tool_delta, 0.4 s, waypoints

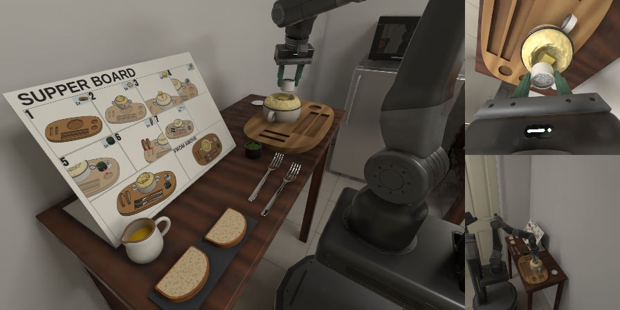R 186 219 798, -3 97 25, -100 0 -8, 47. Base. Camera 365, -1 54 84, 100 2 0

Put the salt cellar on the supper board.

R420437557513499547487
